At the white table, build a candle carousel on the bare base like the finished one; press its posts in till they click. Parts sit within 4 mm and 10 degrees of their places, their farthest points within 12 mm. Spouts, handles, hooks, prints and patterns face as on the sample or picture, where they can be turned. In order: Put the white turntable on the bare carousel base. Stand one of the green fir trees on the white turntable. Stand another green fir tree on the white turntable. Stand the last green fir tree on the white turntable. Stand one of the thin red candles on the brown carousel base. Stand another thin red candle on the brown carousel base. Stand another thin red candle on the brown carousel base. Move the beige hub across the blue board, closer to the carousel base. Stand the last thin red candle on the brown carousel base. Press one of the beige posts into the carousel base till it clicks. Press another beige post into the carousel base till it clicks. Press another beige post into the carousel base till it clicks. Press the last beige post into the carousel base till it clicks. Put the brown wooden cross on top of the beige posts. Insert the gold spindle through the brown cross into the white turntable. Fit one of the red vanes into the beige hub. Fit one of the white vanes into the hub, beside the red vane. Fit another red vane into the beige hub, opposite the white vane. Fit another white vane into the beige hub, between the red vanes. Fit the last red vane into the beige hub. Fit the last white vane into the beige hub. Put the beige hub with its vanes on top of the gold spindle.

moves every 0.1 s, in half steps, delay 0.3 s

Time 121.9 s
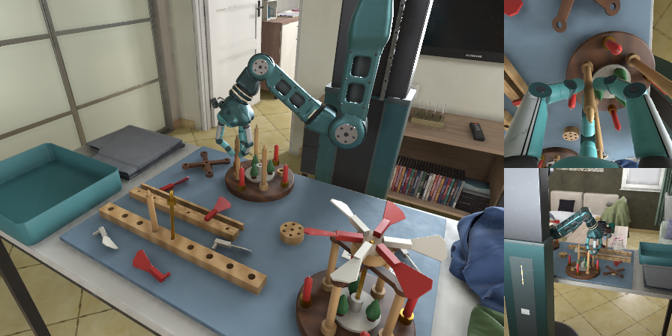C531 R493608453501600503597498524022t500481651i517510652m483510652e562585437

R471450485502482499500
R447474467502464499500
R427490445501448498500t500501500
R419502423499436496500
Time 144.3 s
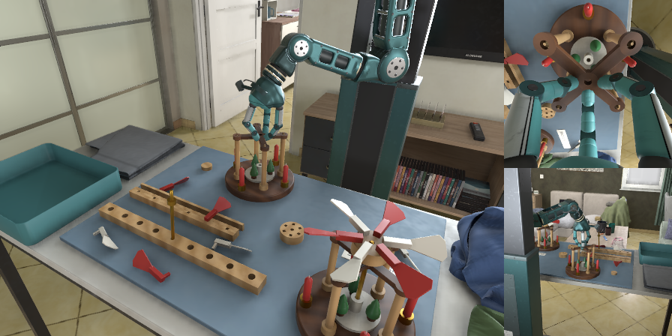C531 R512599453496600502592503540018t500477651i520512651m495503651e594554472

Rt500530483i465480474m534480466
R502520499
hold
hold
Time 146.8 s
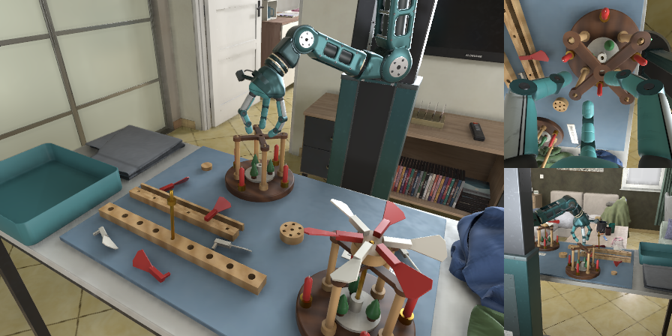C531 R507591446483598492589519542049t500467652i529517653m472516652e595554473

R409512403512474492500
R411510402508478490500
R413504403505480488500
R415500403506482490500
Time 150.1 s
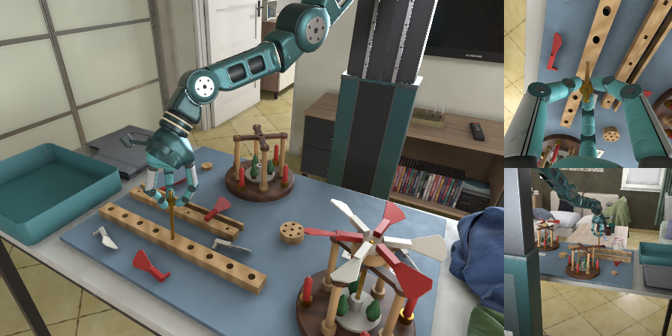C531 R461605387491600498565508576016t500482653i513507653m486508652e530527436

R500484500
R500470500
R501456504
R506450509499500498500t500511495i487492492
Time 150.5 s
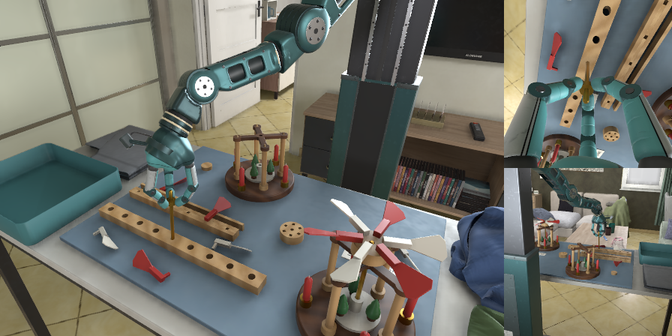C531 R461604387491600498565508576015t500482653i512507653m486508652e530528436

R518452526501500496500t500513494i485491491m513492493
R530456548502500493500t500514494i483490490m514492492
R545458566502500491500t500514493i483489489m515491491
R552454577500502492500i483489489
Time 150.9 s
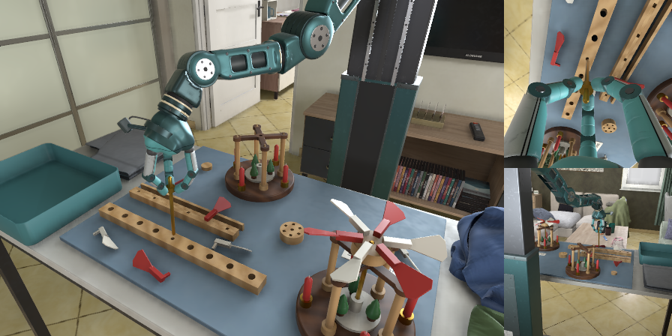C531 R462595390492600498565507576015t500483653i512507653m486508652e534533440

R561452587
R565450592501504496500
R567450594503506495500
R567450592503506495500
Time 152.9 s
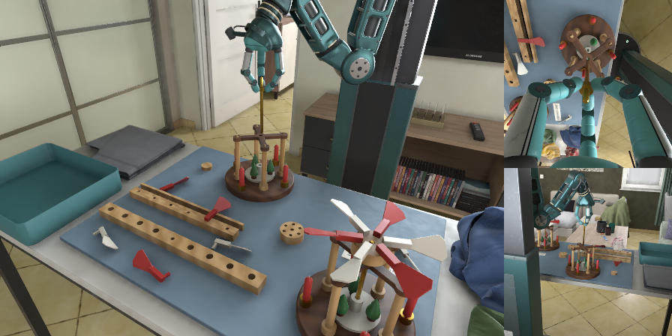C531 R509565456500600500583500556014t500483652i512507653m487508652e571554469

R500506500501500502500i484488490m514491492
R498506501i484488490m514491492
R500508500i484488489m514491492
Ri484488489m514491492
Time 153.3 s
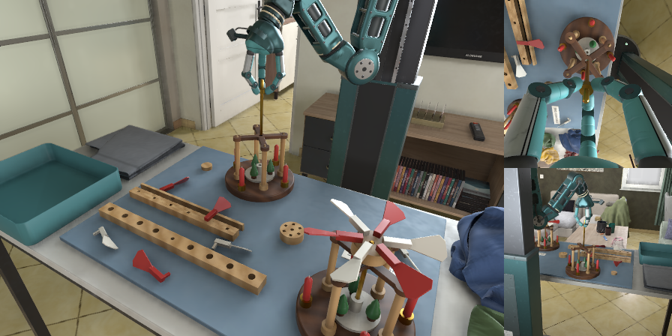C531 R510566456497600502583502556014t500483652i512507653m487508652e574554469

Ri484488489m514491492
Ri484488490m514491492
Ri484488490m514491492
R500504500i484488490m514491492
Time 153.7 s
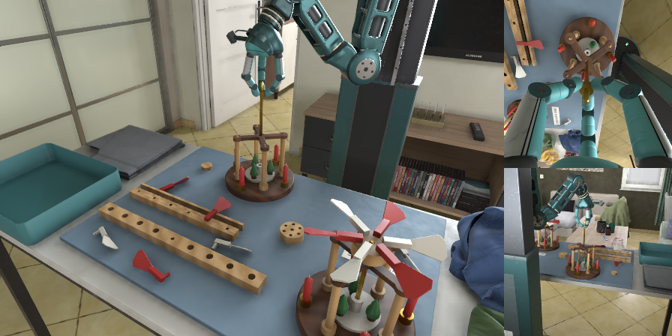C531 R510567456497600501583502556014t500483652i512507653m487508652e575554469

R500520500i484488489m514491492
R500540500i484488489m514491492
R500554500i484488489m514491492
R500558500i484488490m514491492
R500560500i484488490m514491492
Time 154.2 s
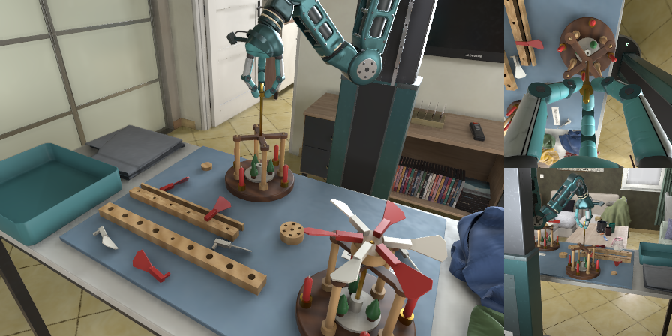C531 R510570456497600501583502556014t500483652i512507653m487508652e578555470

R500558500498500501500i484488490m514491492
R501550502i484488489m514491492
R501538502i484487489m514491492
R500520500i484487489m514491492
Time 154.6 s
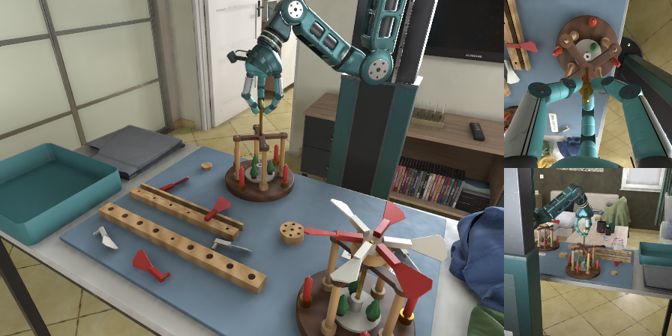C531 R510583456497600501583501556014t500483652i512507653m487508652e585555470

Ri484487489m514491492
Ri484487489m514491492
Ri484487489m514491492
Rt500515493i484487489m514491492
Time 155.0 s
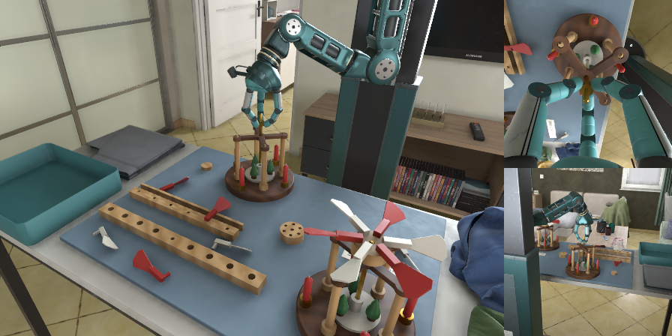C531 R510590456497600501583502555014t500483652i512507653m487508652e588555471

R500504500i484487489m514490492
R500508500i484487489m514490492
R500510500i484487489m514490492
R500508500501500502500i484487489m514490492
Ri484487489m514490492
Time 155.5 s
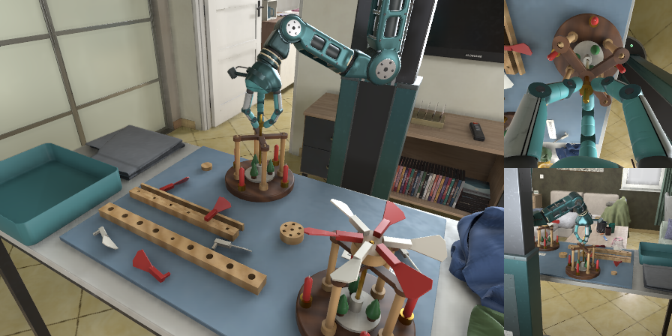C531 R510590456497600501583502556014t500483652i512507653m487508652e588555471

Ri485487489m514490492
Ri485487489m514490492
R500502500i485487489m514490492
Ri485487490m514490492
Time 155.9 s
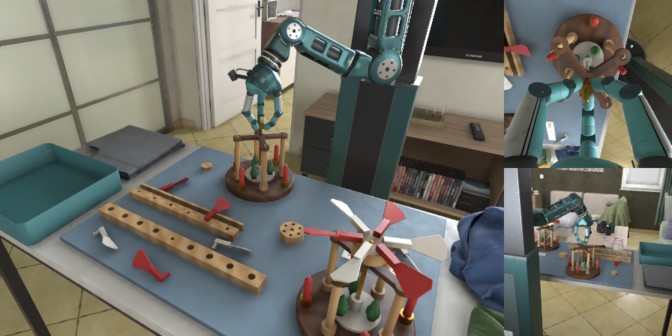C531 R510592456496600501583502556014t500483652i512507653m487508652e589555471

R500510500i485487490m514490492
R500518500i485487490m513490492
R500524500i485487490m513490492
R502526499i485487490m513490492
R502522499i485487490m513490493
Ri485487490m513490493
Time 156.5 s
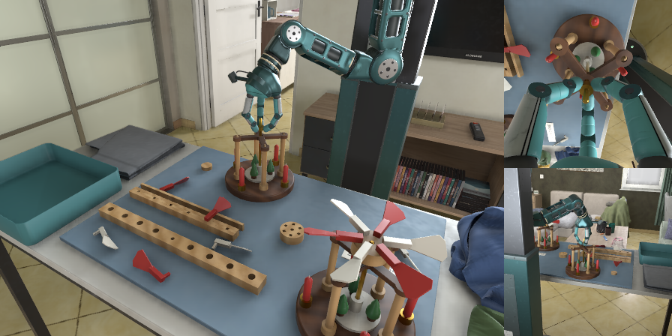C531 R509594456496600501583503556014t500483652i512507653m487508652e589555471

Ri485487490m513490493
Ri485487490m513490492
Rt500511495i489490493m510493495
R501504502t500504498i496496498m504497498
R501500502t500499500i501500500m499500500
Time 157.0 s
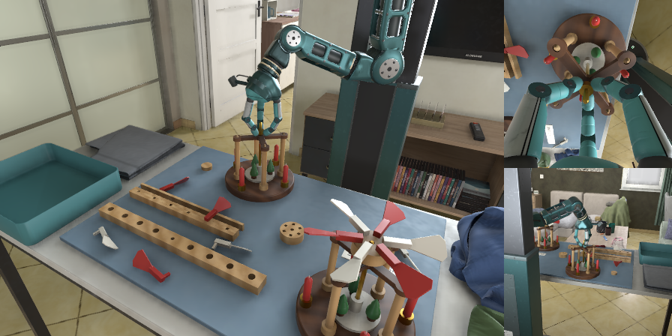C531 R509596456496600501583503556014t500483653i512507653m487508652e590555471

R500498500t500499500m499501500
Rt500499500i501501500m498501500
Rt500498500i502501500m498501500
R500496500t500495500i506503500m495503500
R500478500i507504499m496502500
R500456500t500498499i505503499
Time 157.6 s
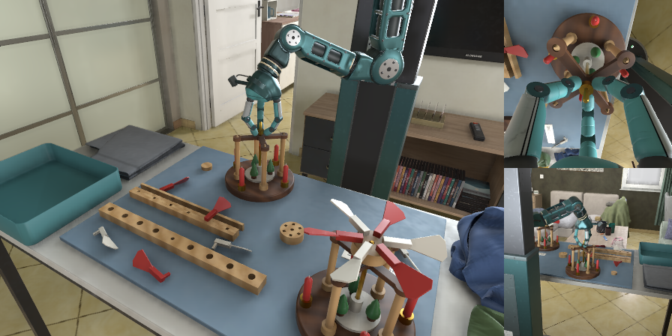C531 R509595456497600501583502556019t500480653i514508653m485509652e590555471

R496444499500496500500
R489444497500490500500t500501500
R470456496502476499500
R448470493504462499500
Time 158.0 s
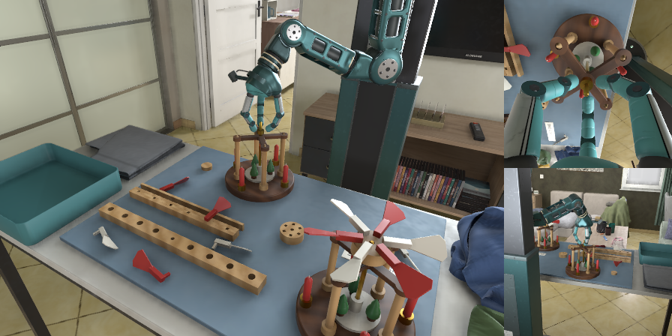C531 R510589456496600501583503556029t500476652i520511652m481511652e587555470

R429482490506448498500
R419490491505440496500
R415496492505438495500
R413498493502436493500
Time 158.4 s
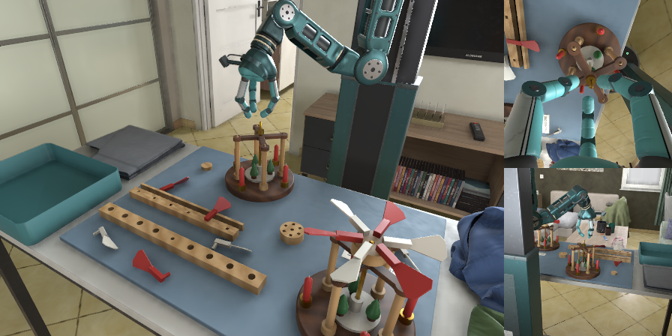C531 R502581455496600502569501572029t500477653i520512652m481511652e571554470

R413496493500436494500
R414496495498438494500
R416496496498442494500
R420496495496448495500
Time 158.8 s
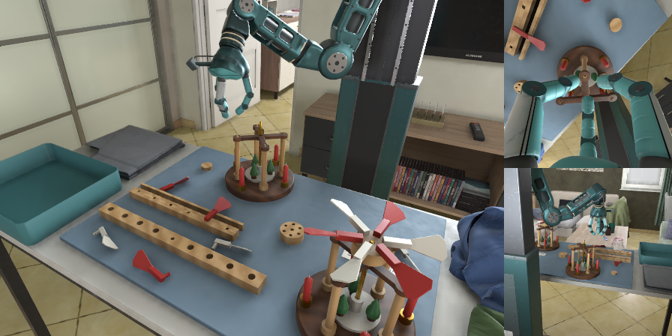C531 R484580453499600504530496595029t500477653i520512652m481511652e547547469

R424494494497456497500
R431494496498462499500
R439494496496468501500
R448494498497474503500
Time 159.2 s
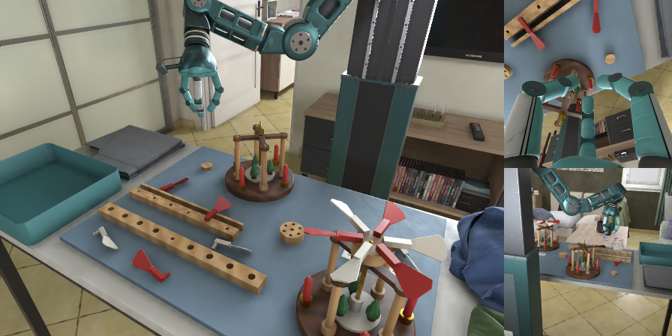C531 R466579452502600502489498599029t500477653i520512652m481511652e525533469

R460494498497482503500
R475496499499488502500
R489500499499494502500
R496500499
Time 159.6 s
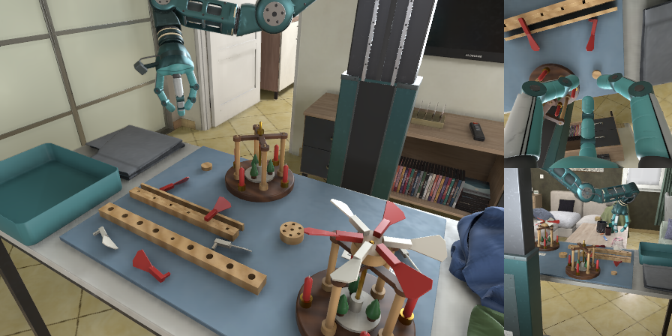C531 R453577451501600501468500595029t500477653i520512652m481511652e512518469

R500500500
hold
hold
R502506499
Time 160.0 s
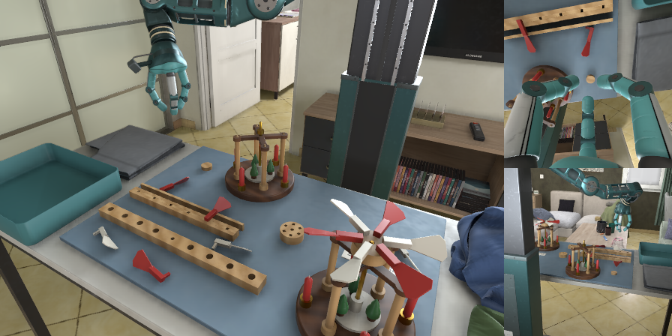C531 R451577451500600500464500593029t500477653i520512652m481511652e510515469

R500516500e502518499
R500528500e500532500
R500538500e500542500
R500546500e500542500
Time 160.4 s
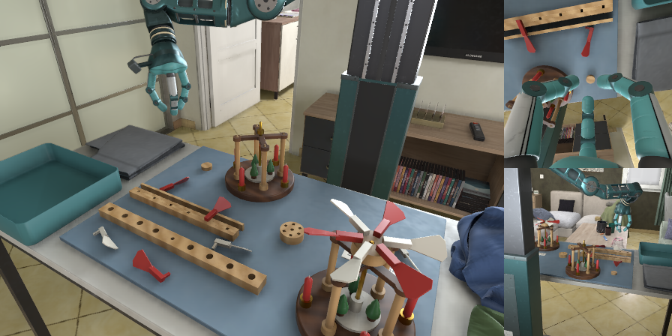C531 R451579451500600500464500593029t500477653i520512652m481511652e511516469

R500554500e500542500
R500552500e499542498
R500544500e500542500
R500542500e500542500
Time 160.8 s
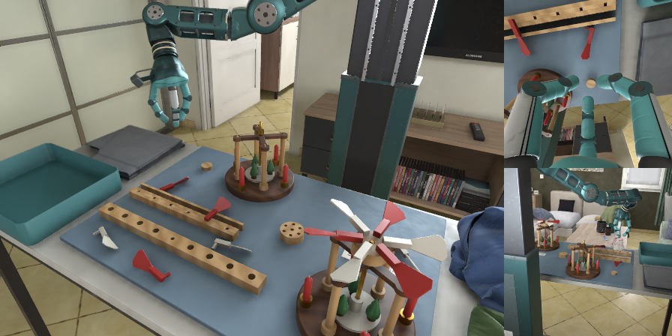C531 R451589451500600500464500593029t500477653i520512652m481511652e510525469

R500542500e500542500
R500540500e500544500
R500540500e502544499
R500544500e500544500
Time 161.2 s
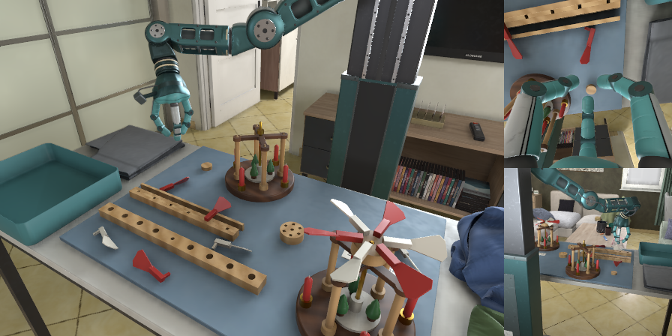C531 R451598451500600500464500593029t500477653i520512652m481511652e510534469

R500544500e500544500
R500544500e500544500
R500542500e502544499
R500544500e500544500
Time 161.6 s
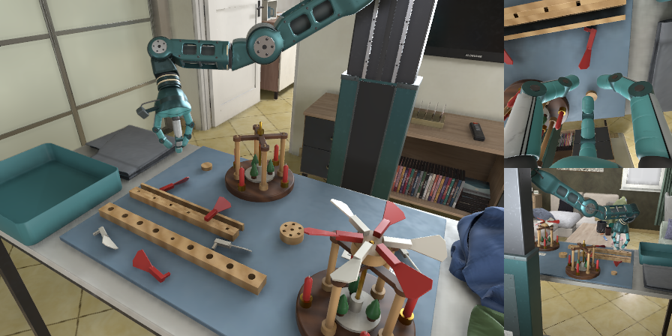C531 R451607451500600500464500593029t500477653i520512652m481511652e510543469

R500544500e500544500
R500544500e500544500
R500542500e502544499
R500536500e502546499
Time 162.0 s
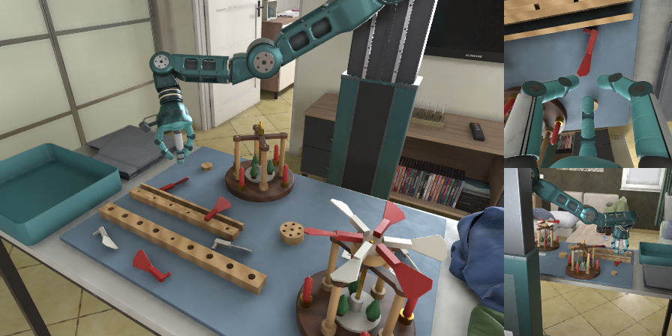C531 R451617451500600500464500593029t500477653i520512652m481511652e510553469

R502524499e502540499
R502512499e502524499
hold
hold
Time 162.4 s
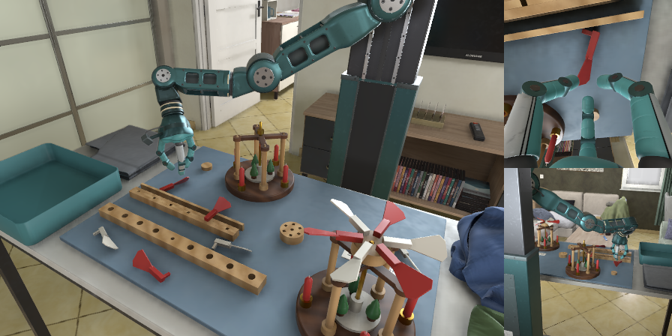C531 R451624451500600500464500593029t500477653i520512652m481511652e511562469

R500502500t500501500
R500504500t500505500i496498500m504498500
R500506500t500505500
R500508500t500505500
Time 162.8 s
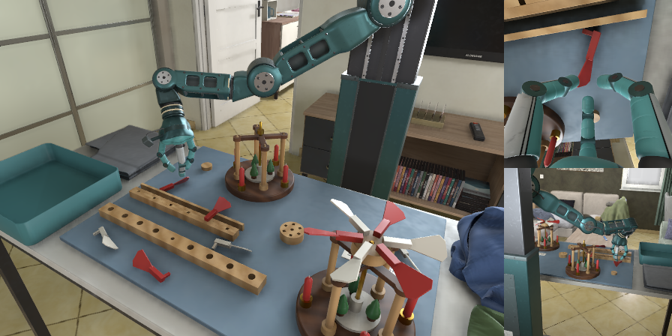C531 R451625451500600500464500593029t500477653i520512652m481511652e511563469

R500508500t500505500i496498500m504498500
R498506501t500505500i496498500m504498500
R500506500t500505500i496498500m504498500
R500508500t500505500i496498500m504498500
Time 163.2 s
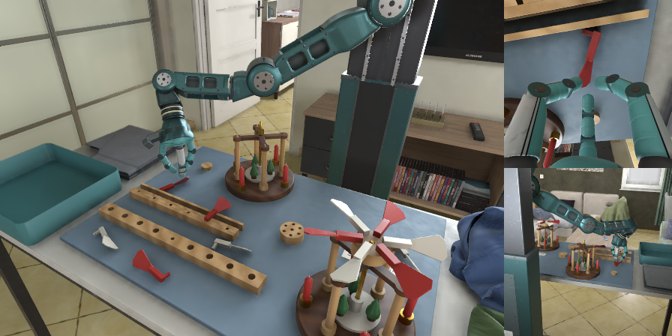C531 R451626451500600500464500593019t500483653i516509652m484509652e510563469

R500508500t500505500i496498500m504498500
R500508500t500505500i496498500m504498500
R502510499t500505500i496498500m504498500
R505514496t500504500i496498500m504498500
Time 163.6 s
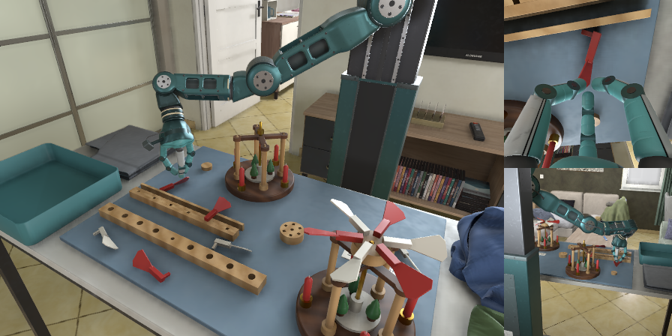C531 R451627451500600500464500593008t500490653i512507652m489506652e510562469

R511518495i496498500m505497500
R512516492i495497499
R512514491t500505498i496498498m504498498
R514514490t500506497i494497497m506496496
